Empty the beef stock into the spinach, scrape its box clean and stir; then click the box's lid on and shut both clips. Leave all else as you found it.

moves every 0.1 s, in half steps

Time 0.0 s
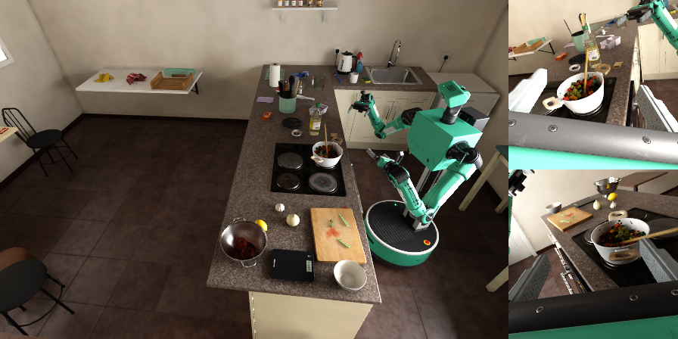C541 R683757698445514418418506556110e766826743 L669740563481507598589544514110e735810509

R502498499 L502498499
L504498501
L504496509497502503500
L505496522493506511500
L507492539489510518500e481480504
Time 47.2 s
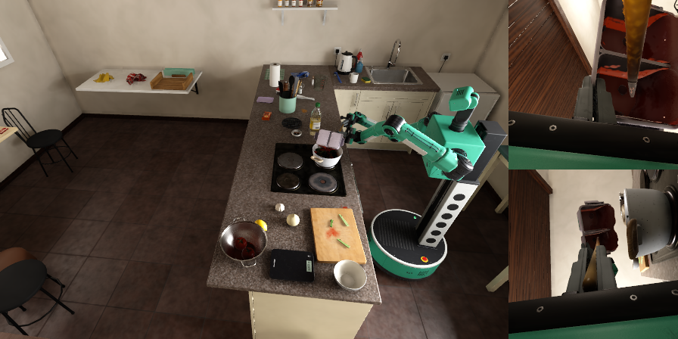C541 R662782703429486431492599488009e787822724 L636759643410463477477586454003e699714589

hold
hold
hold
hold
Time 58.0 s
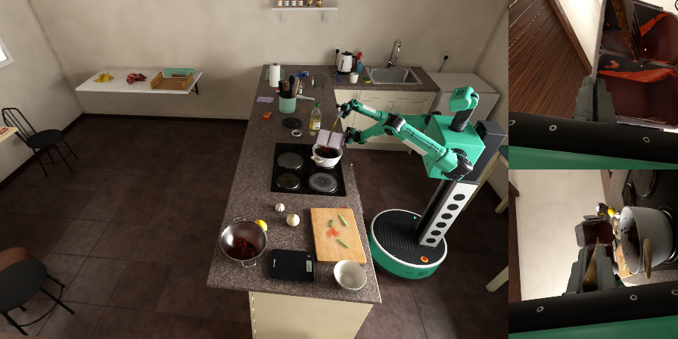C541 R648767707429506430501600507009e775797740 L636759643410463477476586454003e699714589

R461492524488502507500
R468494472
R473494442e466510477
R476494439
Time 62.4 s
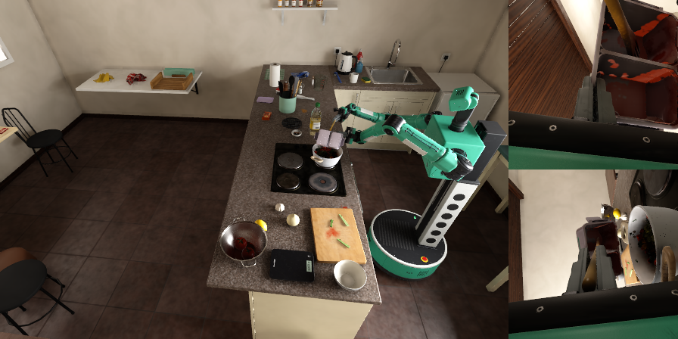C541 R640766690427508432502600509009e767796737 L636759642411462476477585453003e699714590

R489464462524496487500
R490466465522498487500
R497472479519498490500
R503480495516498492500
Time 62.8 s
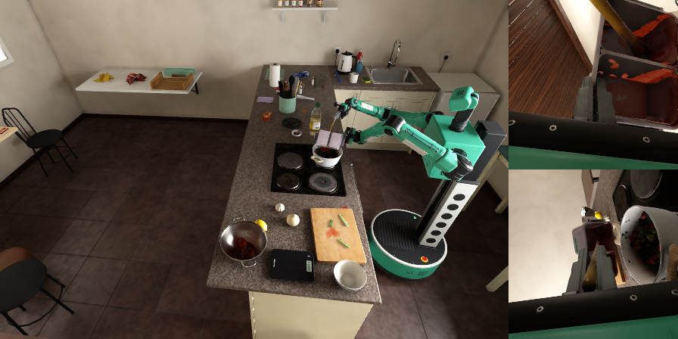C541 R638759686429524434510596524009e761784740 L636760642410463475478586453003e699714590

R507488504516498492500
R510488509518498492500
R512486509523498489500
R514488512526498488500
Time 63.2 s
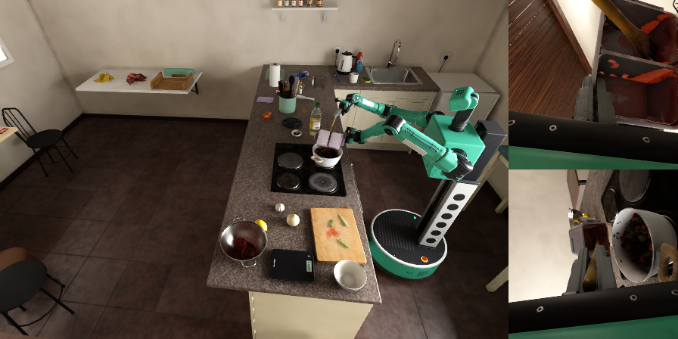C541 R640756688430535437514592535009e760777742 L636760643410464476478586454003e699714589

R515510522514498491500
R516536535499498498500
R514540551484498506500
R510526562476500513500
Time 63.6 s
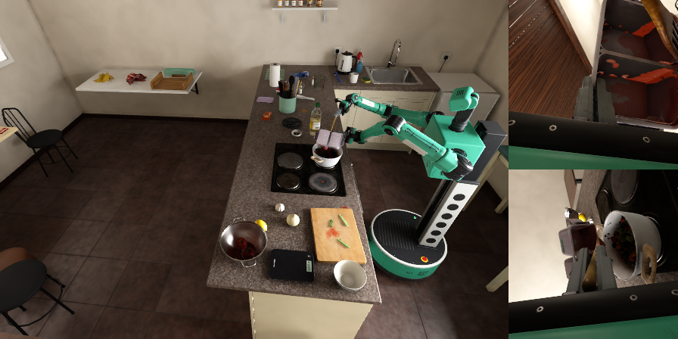C541 R642762697431531435513594531009e765779743 L636759643410463477476586454003e699714590

R507516563470500515500
R504516559468500515500
R503516554468500515500
R499514545472500516500
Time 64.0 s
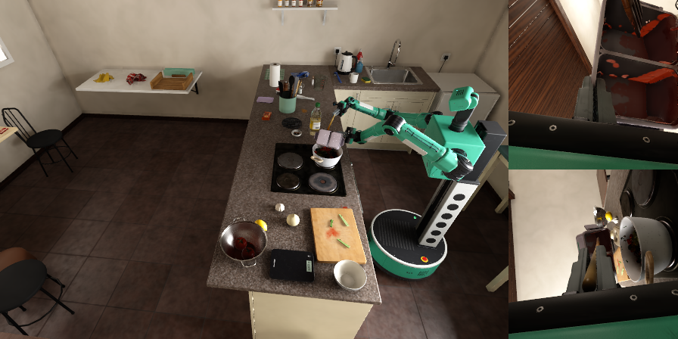C541 R643765708429511431504599512009e770790742 L636759643410463477476586454003e699714589

R486510507481500510500
R475502467493500504500e468524472
R468496443
R467494439
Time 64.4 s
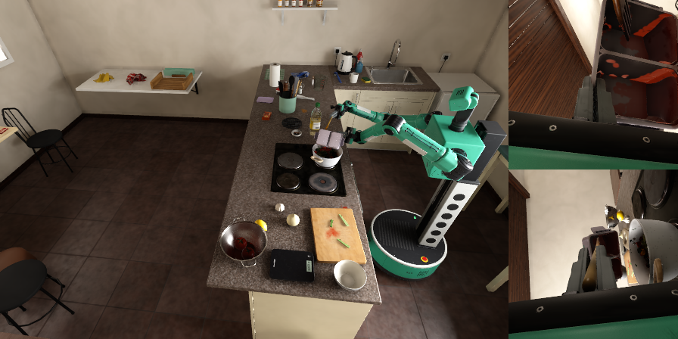C541 R637767703428502430500600504009e766796737 L636759643410463477476586454003e699714590

R468496443
R470494445
R478486454510500494500
R484474463521500491500
